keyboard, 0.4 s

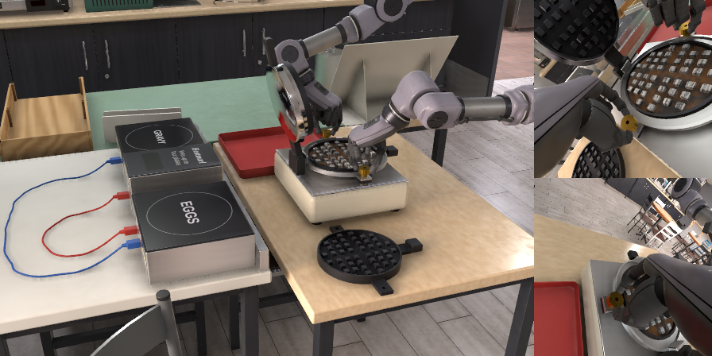R 154 615 1497, 0 100 0, 93 0 -37, 11, tips 13 29 124, 22 65 126, 5 45 63, -12 42 56, -28 40 51. L 224 616 1275, 0 100 0, 98 0 -21, 11, tips 12 -28 124, 22 -64 125, 5 -44 64, -12 -41 57, -28 -40 52. Base. Camera 747, 0 45 89, 100 0 0

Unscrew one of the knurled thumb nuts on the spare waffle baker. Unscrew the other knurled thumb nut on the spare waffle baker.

R> a3 f1 w1 e46 z3 thumb 0 -2 0 index 0 2 -1 L> a2 f1 w3 e47 thumb 0 1 0 index 0 -1 0
